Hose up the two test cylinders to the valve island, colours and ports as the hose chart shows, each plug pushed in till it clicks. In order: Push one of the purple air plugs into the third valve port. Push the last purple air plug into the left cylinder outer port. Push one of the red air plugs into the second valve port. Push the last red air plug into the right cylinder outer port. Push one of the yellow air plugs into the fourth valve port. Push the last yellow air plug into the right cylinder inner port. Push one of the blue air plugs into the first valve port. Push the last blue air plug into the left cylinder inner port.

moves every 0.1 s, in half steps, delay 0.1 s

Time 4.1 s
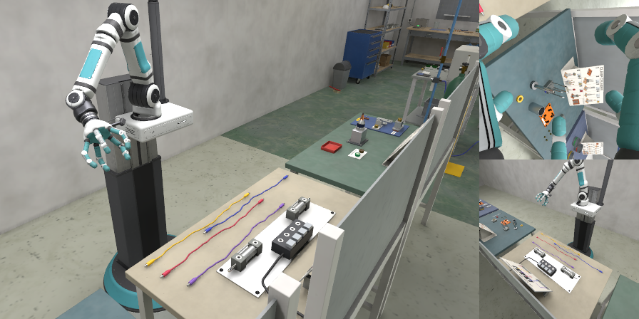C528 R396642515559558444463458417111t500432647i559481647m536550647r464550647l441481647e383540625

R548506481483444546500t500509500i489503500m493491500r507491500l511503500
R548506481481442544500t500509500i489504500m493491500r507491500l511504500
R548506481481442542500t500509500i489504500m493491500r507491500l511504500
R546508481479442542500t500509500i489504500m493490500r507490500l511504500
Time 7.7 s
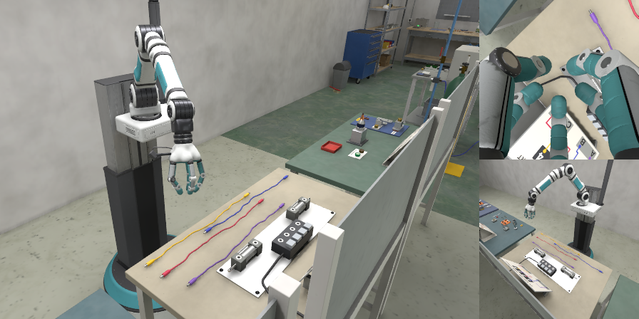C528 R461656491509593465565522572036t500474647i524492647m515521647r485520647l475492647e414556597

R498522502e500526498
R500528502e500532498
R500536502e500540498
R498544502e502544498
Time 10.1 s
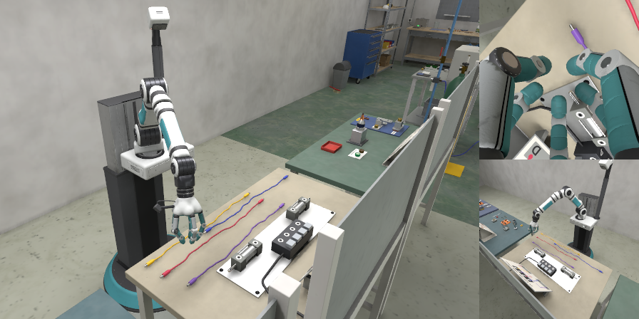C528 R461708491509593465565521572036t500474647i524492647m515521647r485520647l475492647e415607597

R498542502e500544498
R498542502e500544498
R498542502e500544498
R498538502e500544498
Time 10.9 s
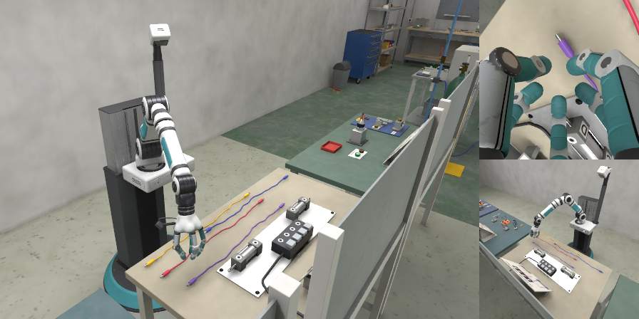C528 R461726491509593465565522572036t500474647i524492647m515521647r485520647l475492647e415625597

R498522500e500536502
R500514502e500522500
R500506502e500510498
hold
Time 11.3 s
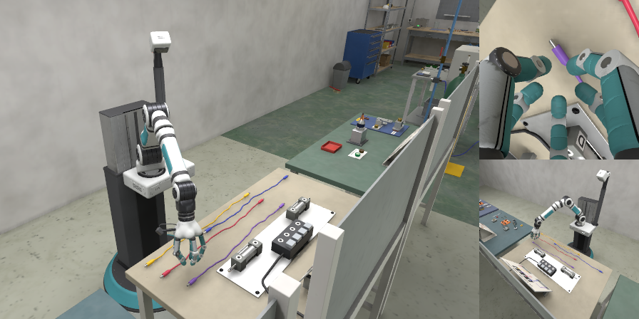C528 R461732491508593465565521572036t500474647i524492647m515521647r485520647l475492647e414632598

hold
hold
R503516492511498505500
R508532483523496511500
R511542477529496511500
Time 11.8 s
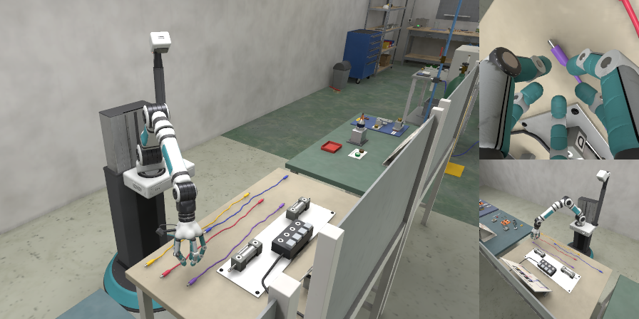C528 R461733491507594467565520573036t500474647i524492647m515521647r485520647l475492647e415634596

R510540479527496511500
R510540481527496513500
R510538483525498511500
R505536491515498506500
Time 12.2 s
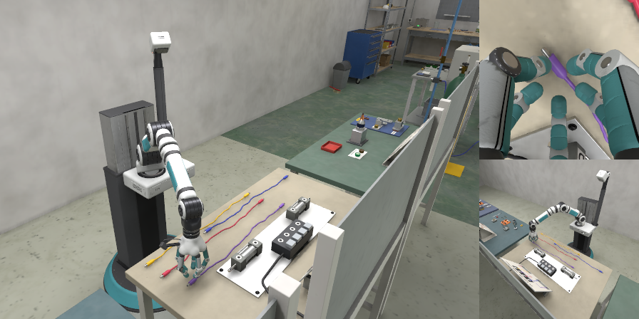C528 R463742486499599488561510579036t500474647i524492647m515521647r485520647l475492647e422650582

R500532498
R498520502500500500500
R500512502
R500508502
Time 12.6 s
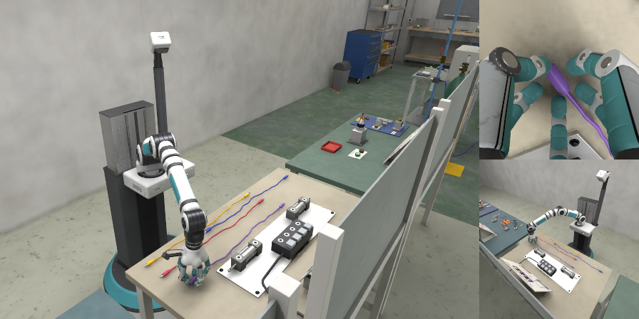C528 R464749485496600495560507580036t500474647i524492647m515521647r485520647l475492647e424658577

R500508502
hold
hold
hold
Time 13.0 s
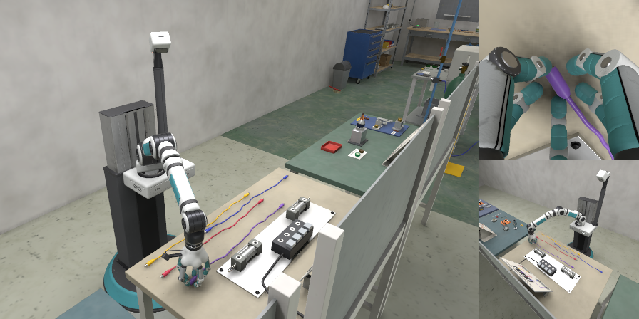C528 R464749485496600494560507580035t500474646i524492647m515521647r485520647l475492647e424659577

hold
hold
hold
hold
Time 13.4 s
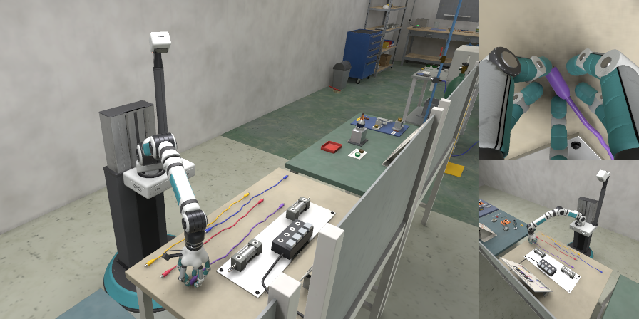C528 R464749485496600494560508580035t500474646i524492647m515521647r485520647l475492647e424659577

hold
Ri497501500m498497500r502498500l503501500
R500506504500500500500i495501500m497496500r503496500l505502500
Rm497496500r503496500l506502500
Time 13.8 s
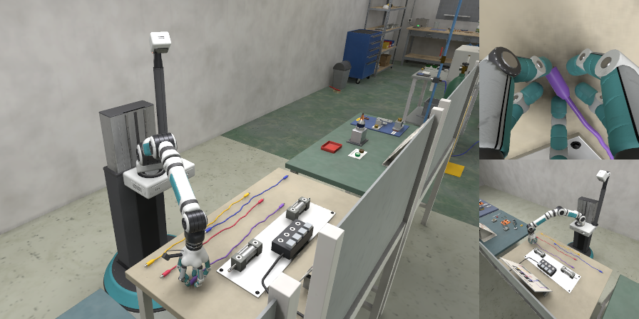C528 R464749485496600494560508580035t500474646i524492647m515521647r485520647l476492647e424659577

Ri495502500m497495500r503496500l506502500
R498500504500500500500i495502500m497495500r503496500l506502500
R498500504500500502500i495502500m497495500r502497500l506502500
Ri495502500m498497500r501500499l506502499
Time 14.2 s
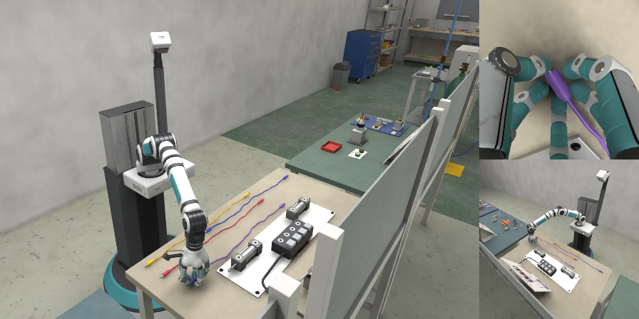C528 R464750485495600493560508580028t500474647i518494647m512516647r488516647l482494647e424658577

R498500502498500502500i495502500m499500499l506502499
R498498502496500504500i495502500l502501499
R500494504493500505500i494502500
R500488504493500505500t500507497i490503494m492490494r506491495l511503494
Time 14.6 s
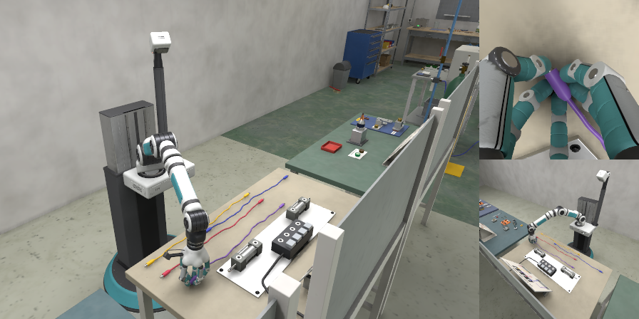C528 R464750485493599492560511579028t500474647i514496648m511515647r488517647l486496648e425658578

R500482504494500503500t500514493i481506486m486482488r512483489l521506487
R500478502t500519490i474508479m483476481r517477482l529508479
R500476502t500517491i476508481m484479483r517479483
R500476500t500512494i475507481m484483484r517483485l529507479
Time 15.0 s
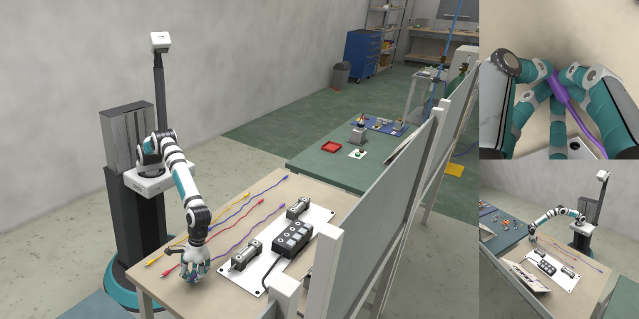C528 R464747485491599487560516579017t500480644i511497646m509510645r488511645l487497647e425655580

R498472500t500507497i477507483m483484485r517485486l527506481
R498466502
R500464502r518486486
R500478502m482484484l528506480
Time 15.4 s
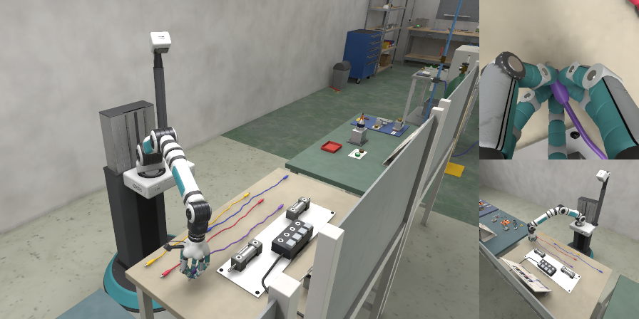C528 R464741485491599487560516579013t500484643i511497646m509509645r489510644l487497647e424653581

hold
R498498502
Rt500506497i476506483m481485484r519487486l528505480
hold
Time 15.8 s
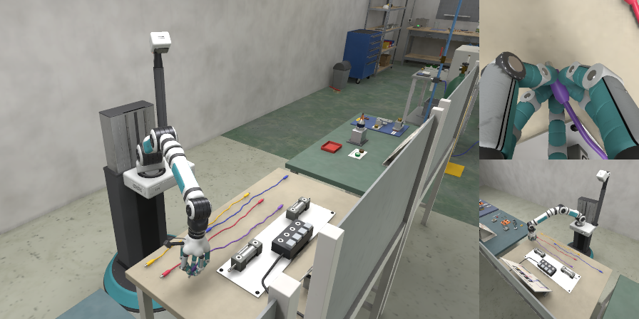C528 R464739485491599487560516579013t500484643i511497646m509509645r489510644l487497646e424653581

hold
R515484510r520487485
R534466522500500496500
R550452534499504488500m480486484r520488485l529505479
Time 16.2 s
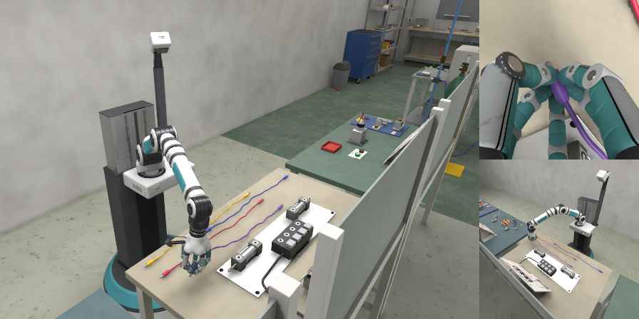C528 R466737486491599487560515579013t500484643i511497646m509509645r489510644l487497646e425652582

R562450541498508480500
R581452552501514470500
R594458559505522460500
R600472562511528457500t500505498m479486484r521488485l530504479
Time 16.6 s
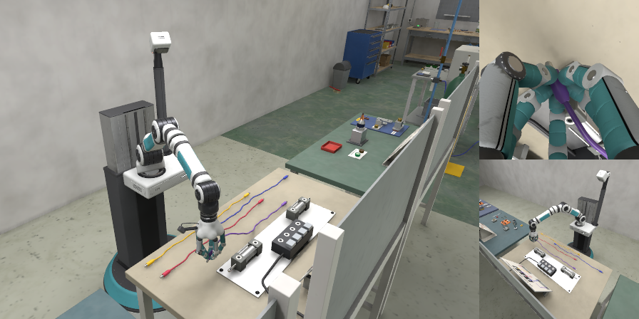C528 R482727496507599488567504574013t500484643i511497646m509509645r490510644l487497646e425646588

R600486562517530456500
R598498560521532458500m478487483
R594500557525532459500
R594502557527534461500i476506482r522489485l530503478
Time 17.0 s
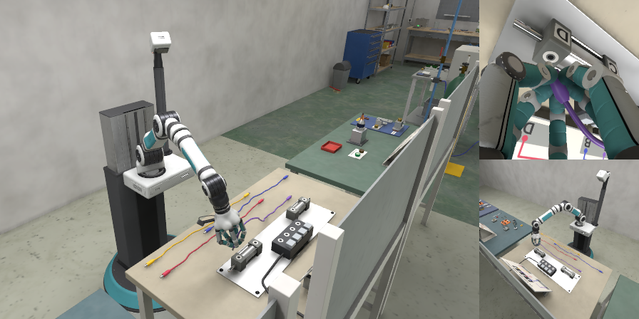C528 R504725509535594495579474555013t500483643i511497646m509509645r490510644l487497646e426641594

R596502559528534463500
R601502564532532465500
R605504565532528469500
R609506565529522473500m477488483r522489485
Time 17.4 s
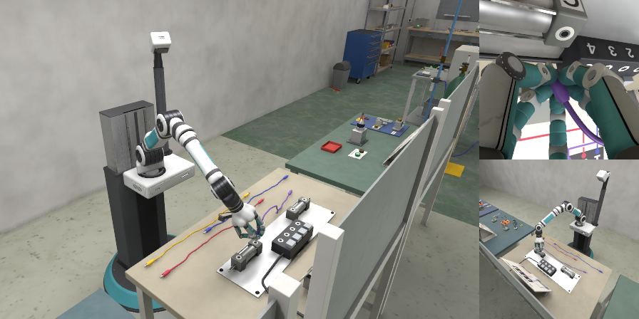C528 R526725522557582503579445527013t500483643i511497646m509509645r490511644l487497646e429641596

R607504565525516477500
R594502559516508486500
R579500549t500504498m476488483r523489484l531502477
R560500537
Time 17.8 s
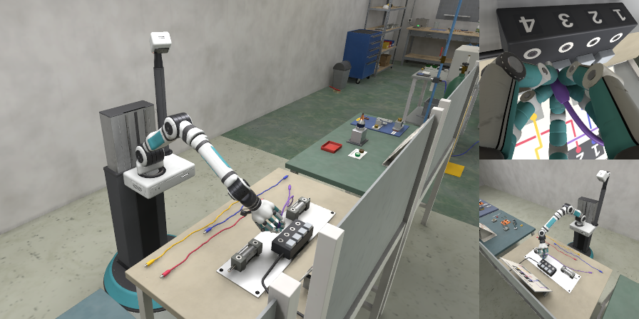C528 R548725536567574508573433510013t500483643i511497646m509509645r490511644l487497646e437644598

R543500527
R520498514500500498500
R505498505
Ri475505482m475489482r524490484
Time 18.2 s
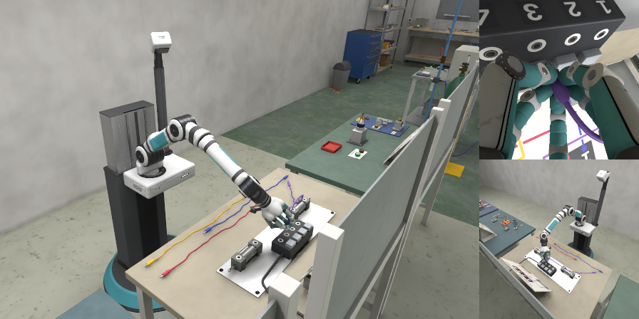C528 R556726541567574509573432510013t500483643i511497646m509509645r491511644l487497646e442647600

hold
hold
Rt500508495i478507485m489484488r507484490l524508484
Rt500509495i477507484m489483487r508484489l525509483
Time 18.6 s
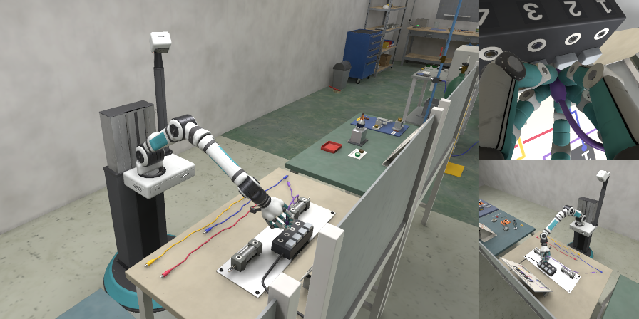C528 R556726540567573509573432510010t500483643i512497646m506509644r496511643l488495646e442647600

Rt500510495i476507483m488483487r509484488l526509482
Rm488483486r510484488
hold
Ri475507483
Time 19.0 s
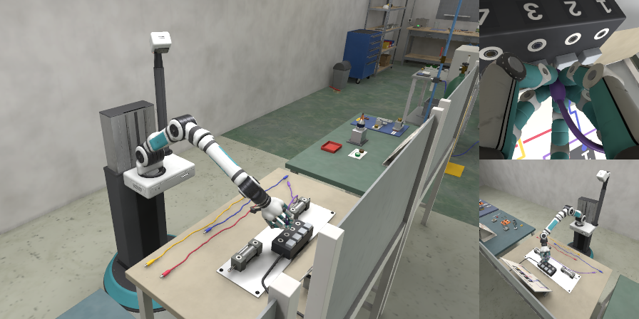C528 R556726540567573509573432510009t500484643i511497646m506508644r495510643l487496647e442647600

Rt500510494l527508481
hold
hold
hold
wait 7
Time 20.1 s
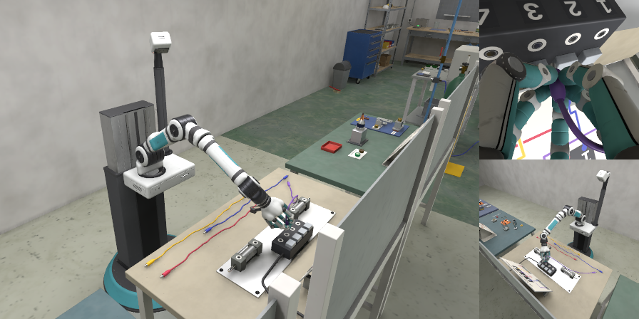C528 R556726540567573509573432510009t500484643i511497646m506508644r495510643l487496647e442647600

hold
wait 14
R498496500499498506500
R500494500500494516500
R502496500497494524500
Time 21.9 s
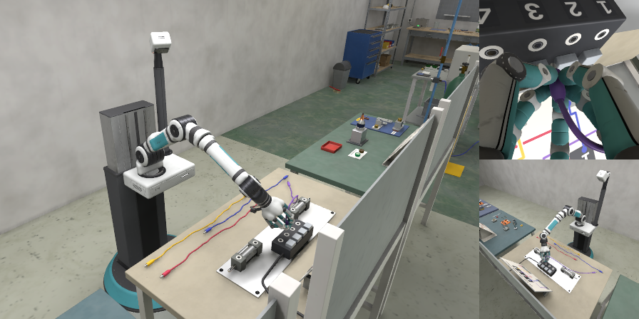C528 R556726540565575509575434511009t500484643i511497646m506508644r495510643l487496647e442647600

R502498500495496530500
R502494502493500529500
R502494502491502527500
R500496502492504521500
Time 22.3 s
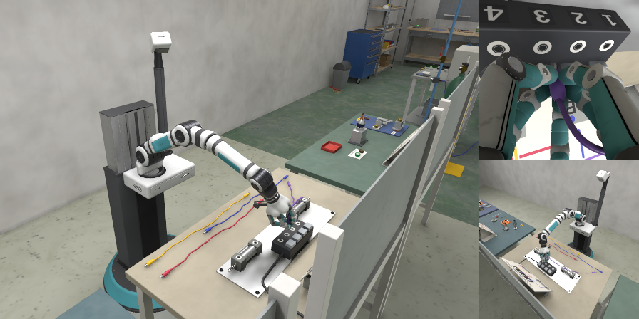C528 R556725540548587507586452515009t500484643i511497646m506508644r495510643l487496647e447653600

R500498500492504515500
R498496500495502509500
hold
hold
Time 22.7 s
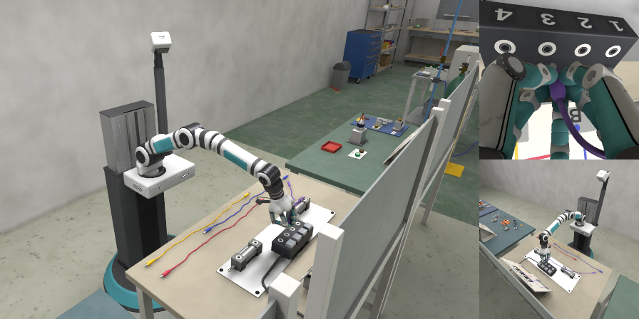C528 R556725540539592502591462516009t500484643i511497646m506508644r495510643l487496647e451656600

hold
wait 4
R496514498500500502500
R494528497499500506500
R496528498
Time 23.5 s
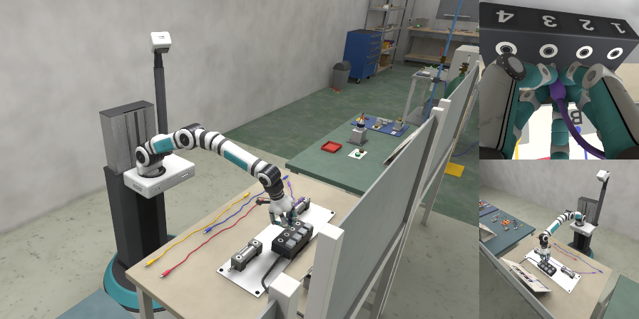C528 R556728540538593502591463516009t500484643i511497646m506508644r495510643l487496647e451657600

R498516500500500502500
R496508500
R496506500
R496506500
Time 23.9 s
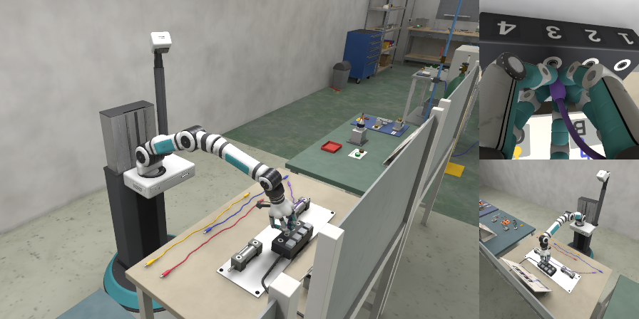C528 R556732540536593501592464516009t500484643i511497646m506508644r495510643l487496647e453659600

R498508500
R498512500
R498516500t500511494i474508481m487482485r511483487l529509480
hold
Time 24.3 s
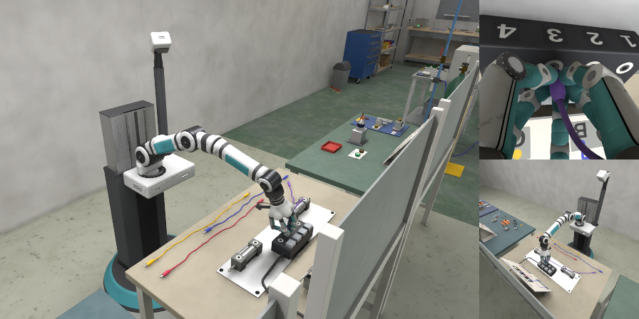C528 R556733540536593501592464516009t500484643i511497646m506508644r495510643l487496647e453660600

hold
hold
R496516500
R496526502
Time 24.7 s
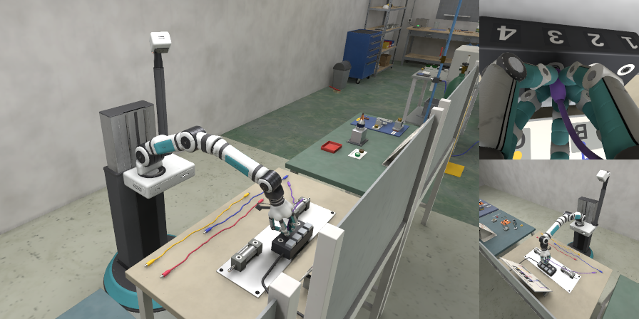C528 R556734540536593501592464516009t500484643i512497646m506508644r495510644l487497647e453660600

R498532502
R498536500
R498530500
R498528500
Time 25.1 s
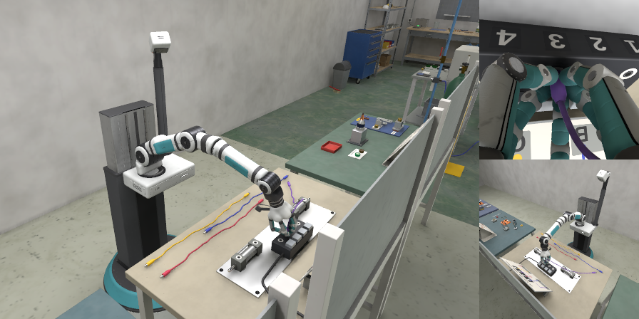C528 R556735540537593501592464516009t500485643i512498646m506508644r495510644l488498647e453660599

R498518500
R498508500
R498502500
R498498500
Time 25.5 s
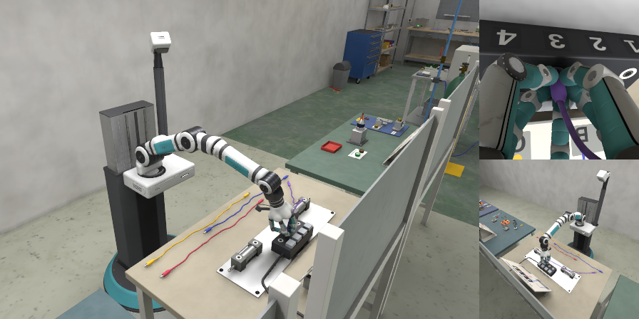C528 R556735540536593501592464516009t500485643i512498646m506508644r495510644l488497647e453661599

hold
R496498500
hold
Ri473507481m486481484r511482486
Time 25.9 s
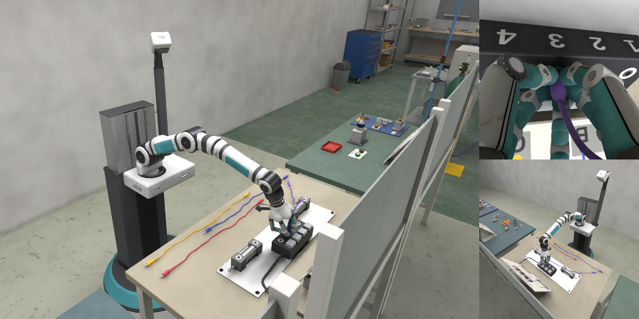C528 R556735540536593501592465516009t500484643i512498646m506508645r495510644l488497647e453660599

hold
R498498500t500506497i482504488m491488490r507489491l520505487
R498498500500500502500t500497501i499499496m501502498r498501498l502500495
Rt500491503i511495500m508512502r491510502l489496499
Rt500490503i513494500m509513502r490511503l487495499
